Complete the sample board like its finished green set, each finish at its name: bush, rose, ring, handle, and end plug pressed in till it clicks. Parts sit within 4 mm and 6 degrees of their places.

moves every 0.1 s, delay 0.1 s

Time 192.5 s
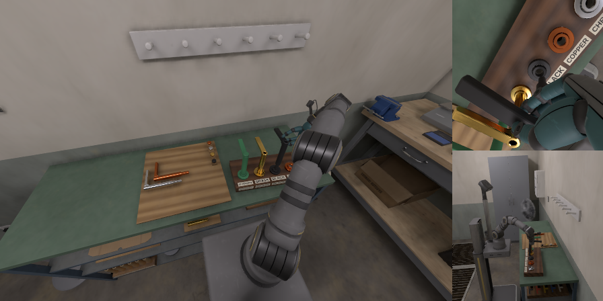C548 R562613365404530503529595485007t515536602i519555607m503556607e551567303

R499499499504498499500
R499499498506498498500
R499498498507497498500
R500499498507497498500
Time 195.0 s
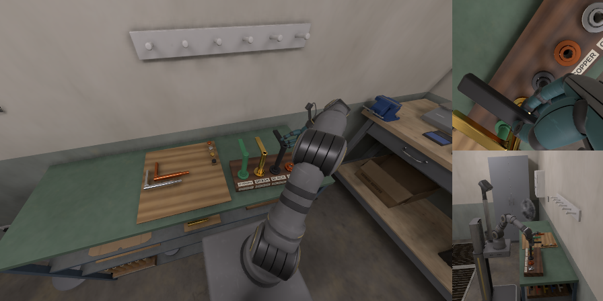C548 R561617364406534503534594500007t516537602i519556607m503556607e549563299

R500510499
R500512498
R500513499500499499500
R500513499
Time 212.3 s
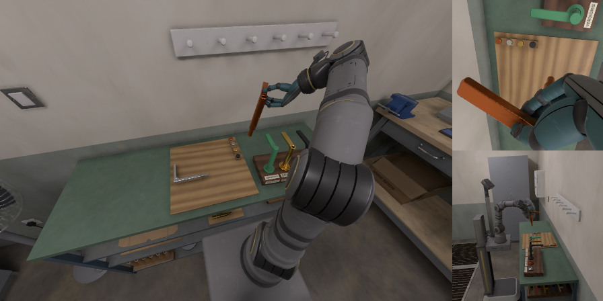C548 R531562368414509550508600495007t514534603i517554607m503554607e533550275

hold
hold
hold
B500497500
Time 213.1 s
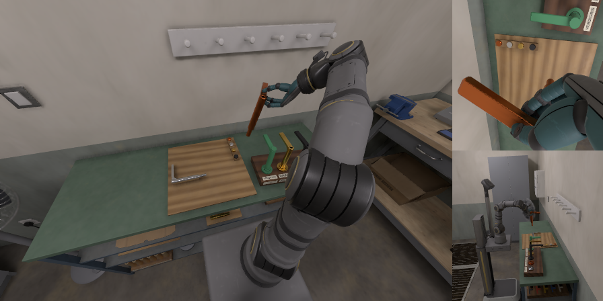C547 R531556369414509550508600496007t515535603i517554607m503554607e535545277

B500443501
B500439500
B500439500
B500443501
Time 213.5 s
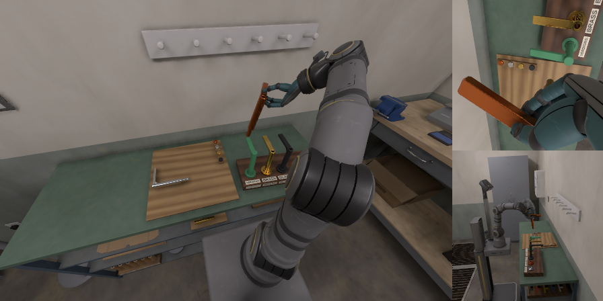C547 R535558371414509550508600496007t515535603i517554607m503554607e537546278

B500451501
B500462500
B500475500
B500489500
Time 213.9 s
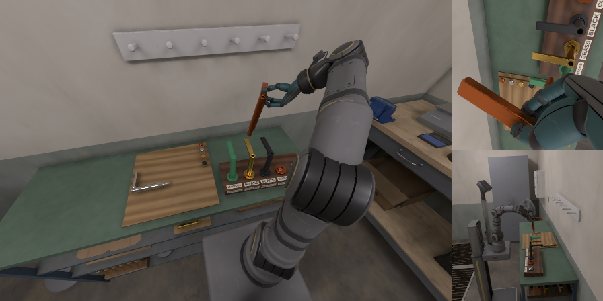C548 R532560366414509549508600495007t515535603i517554607m503554607e534549274

hold
hold
R508501502500499500500 B500500500
R518504505499497500500
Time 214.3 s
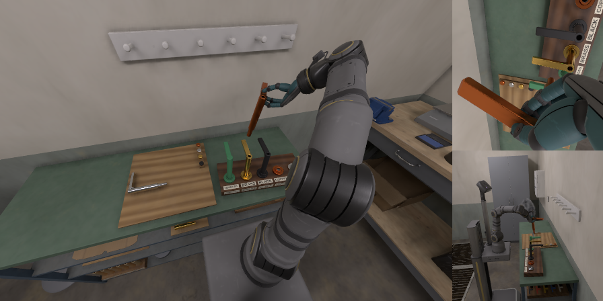C547 R532559370414509551508600495007t515535603i517554607m503554607e534547277

R528508507499495499500
R534511509499494498500
R541515510499493498500
R547520511499491498500
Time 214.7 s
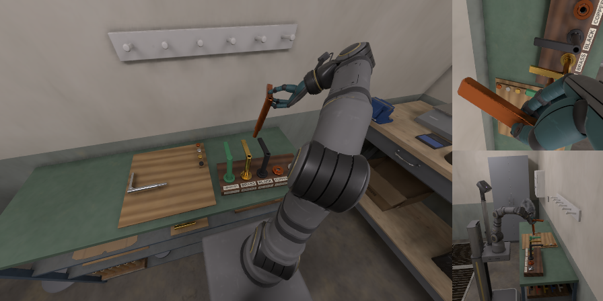C547 R540561371412511547509599495007t515535603i517554607m503554607e537548283

R547526509499490498500
R543533507499489497500
R536540502499489497500
R530547498498489497500
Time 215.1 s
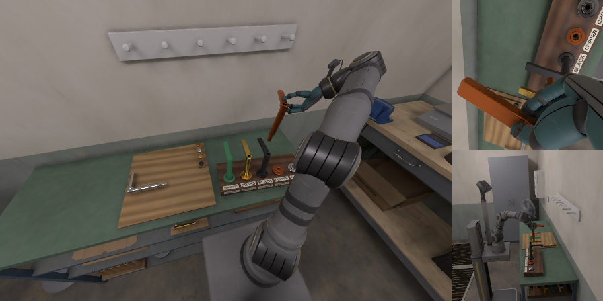C547 R556575374407514535513599495007t515535603i517554607m503554607e548559295

R523553494498489497500
R517556491498489497500
R512555490499490497500
R509551491499491497500
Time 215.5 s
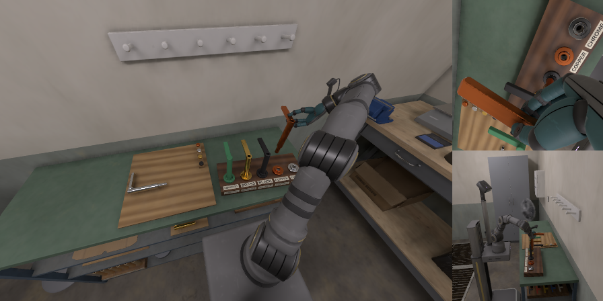C547 R565592373404517523517598496007t515535603i517554607m503554607e554564301

R506544493499494498500
R504538495499496499500
R502529497
R501521498
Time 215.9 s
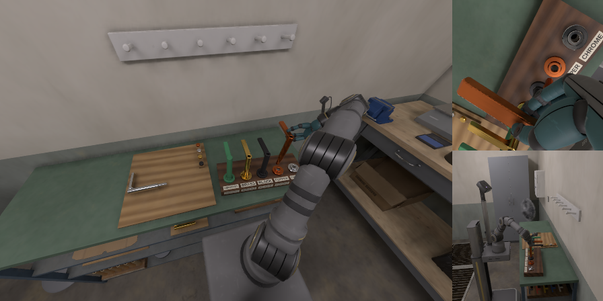C547 R568608370403520515519598497007t515535603i517554607m503554607e555566303

R500512499
hold
hold
hold
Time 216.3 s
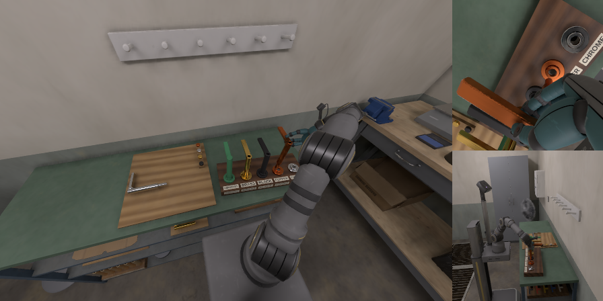C547 R568614369403520514519598497007t515535603i517554607m503554607e556566304

hold
R500499500500499497500
R500500500501498495500
R500501500502497494500
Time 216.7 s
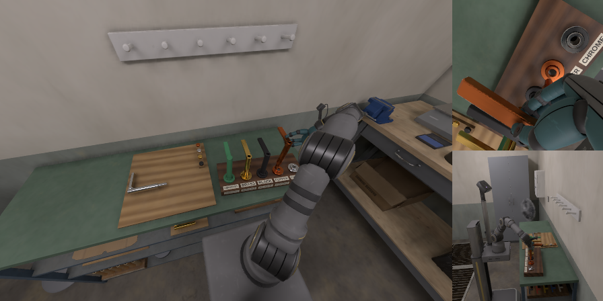C547 R568614369403520514520598497007t515535603i517554607m503554607e555566304

R500502500502496494500
R500501501502496493500
R500501501502496493500
hold
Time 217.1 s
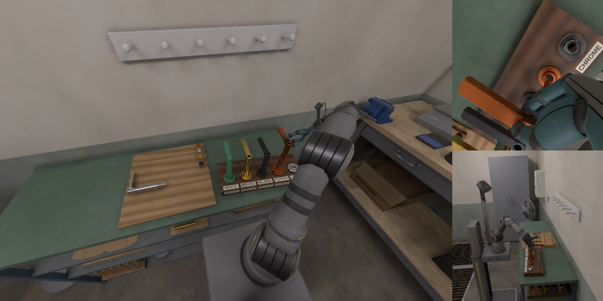C547 R568615369404527511527596500007t515535602i517554607m503554607e554565303

hold
hold
hold
R499499500
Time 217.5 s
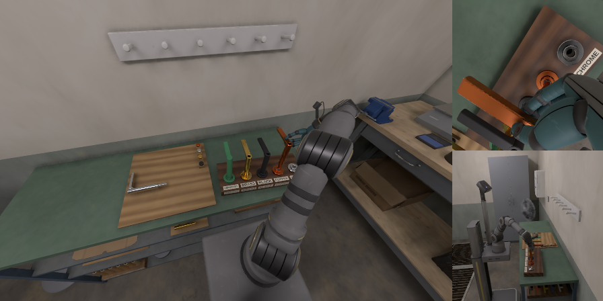C547 R568616369405531509531595502007t515535602i517554607m503554607e553565303

R499500500500501500500
R499501500
R499503499
R499504499
R500504500
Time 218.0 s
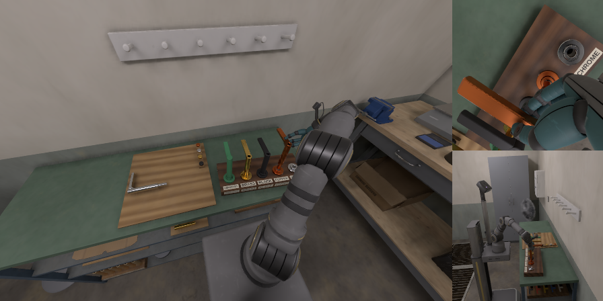C547 R568617369405531510531595502007t515535602i517554607m503554607e553565303

R500504500
R500504500
hold
hold
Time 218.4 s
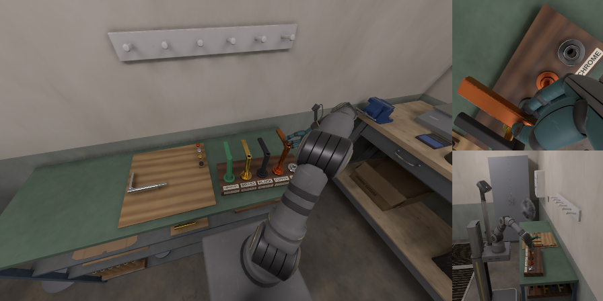C547 R568619369405531510531595502006t515535602i517554607m503554607e553565303

hold
R500499500
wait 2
R500500500
R500503499
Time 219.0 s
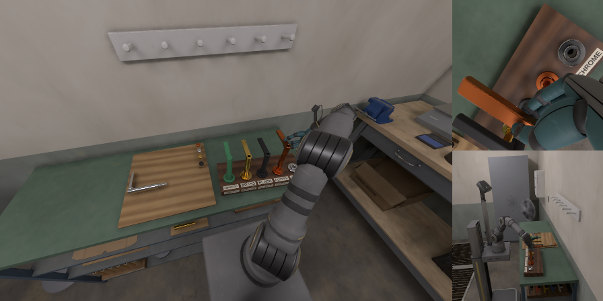C547 R568619369405531510531595502006t515535602i517554607m503554607e553565303

R500505499
R500507499
R500509499
R500511499
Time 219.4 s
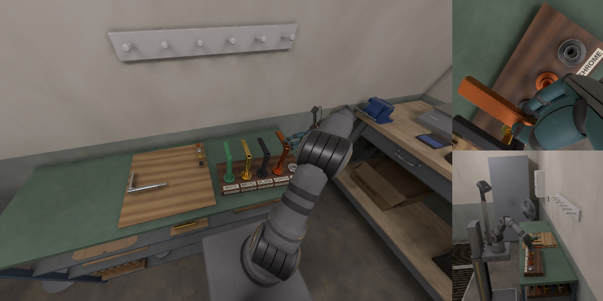C547 R568621369405531510531595502007t515535602i517554607m503554607e553565303

R500512499
R500512500
R500510500
R500508500
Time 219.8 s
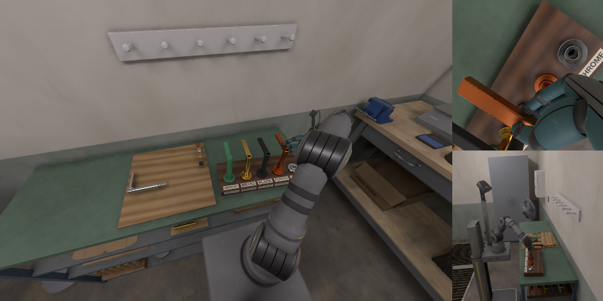C547 R568625369405531510531595502007t515535602i517554607m503554607e554566304

R500505500
hold
R500500500
hold
